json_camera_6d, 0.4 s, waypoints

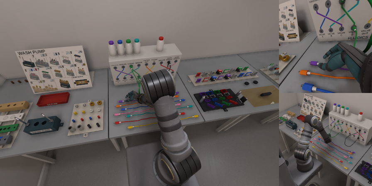R -90 40 795, -80 42 42, -3 -73 68, 11, tips 13 23 104, 12 56 105, 5 37 62. Base. Head -10 51. Camera 675, 0 -63 -78
{"arm": {"position": [-0.090, 0.040, 0.795], "rotation": [-0.593, -0.535, -0.602, -0.033, -0.731, 0.682], "gripper": 0.011, "thumb": [0.013, 0.023, 0.104], "index": [0.012, 0.056, 0.105], "middle": [0.005, 0.037, 0.062]}, "base": [0.000, 0.000, 0.000], "head": [-0.174, 0.889]}

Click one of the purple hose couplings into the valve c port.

{"arm": {"position": [-0.103, 0.046, 0.799], "rotation": [-0.594, -0.530, -0.605, -0.042, -0.731, 0.681], "gripper": 0.011, "thumb": [0.013, 0.023, 0.104], "index": [0.012, 0.056, 0.105], "middle": [0.005, 0.037, 0.062]}, "base": [0.000, 0.000, 0.000], "head": [-0.175, 0.889]}
